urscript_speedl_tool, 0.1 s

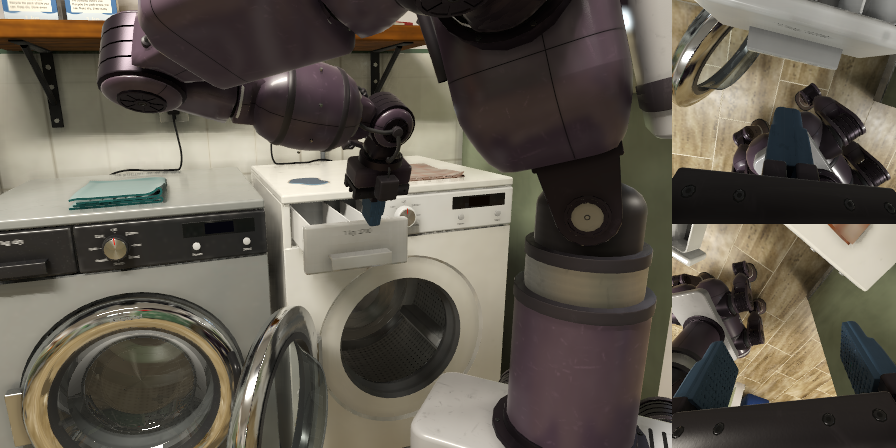R 279 -71 1123, 0 100 0, 48 0 88, 94. L 56 196 828, -12 93 35, 95 0 32, 0. Camera 1056, -1 25 97, 100 3 0

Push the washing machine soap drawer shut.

speedl(in_tool([0.000, 0.000, 0.000, 0.00, 0.00, 0.00]), a=5) # right
rq_move(0) # right
speedl(in_tool([-0.085, 0.008, 0.225, -0.04, 0.02, 0.14]), a=5) # left
rq_move(255) # left
